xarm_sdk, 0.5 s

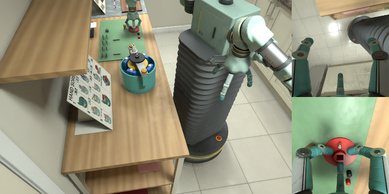R 215 -693 886, 0 0 -100, -62 78 0, 39, tips 0 -27 132, 24 14 132, -24 14 133. L 276 344 1189, 0 0 -100, 1 -100 0, 142, tips 0 82 147, 71 -41 147, -71 -41 147. Base. Camera 823 716 1780, -29 -59 -75, -88 47 -3
right.set_servo_cartesian([215.5, -693.0, 886.4, 179.9, -0.1, -141.5])
right.set_gripper_position(233)
right.move_thumb(0.0, -27.3, 132.4)
right.move_index(23.6, 13.7, 132.2)
right.move_middle(-24.1, 14.0, 132.6)
left.set_servo_cartesian([275.9, 344.2, 1188.9, 180.0, 0.2, 0.4])
left.set_gripper_position(850)
left.move_thumb(0.0, 82.1, 146.8)
left.move_index(71.1, -41.2, 146.5)
left.move_middle(-71.3, -41.1, 146.7)
base.move(0.0, 0.0, 0.0)

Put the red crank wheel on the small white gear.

right.set_servo_cartesian([216.2, -692.7, 886.9, 179.9, -0.1, -141.5])
right.set_gripper_position(71)
right.move_thumb(0.0, -21.2, 130.7)
right.move_index(13.7, 8.3, 129.7)
right.move_middle(-13.6, 8.1, 129.4)
left.set_servo_cartesian([275.8, 344.4, 1188.9, 180.0, 0.1, 0.4])
left.move_thumb(0.0, 82.2, 147.0)
left.move_index(71.1, -41.1, 146.6)
left.move_middle(-71.2, -41.0, 146.8)
base.move(-0.1, -0.2, 0.0)
